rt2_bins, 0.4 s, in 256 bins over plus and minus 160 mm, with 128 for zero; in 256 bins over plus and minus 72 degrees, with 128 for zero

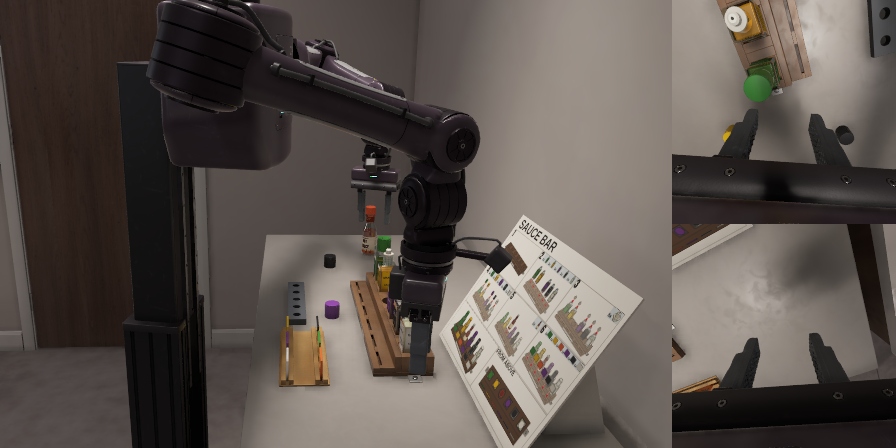R 386 -378 1057, 0 0 -100, -15 -99 0, 50. L 300 305 1053, 0 0 -100, -98 21 0, 52. Base. Camera 336 -1091 1432, -9 96 -27, 99 10 3

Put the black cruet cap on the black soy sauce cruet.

0 128 129 128 128 128 128 138 87 175 98 127 128 195 135 128 128 128
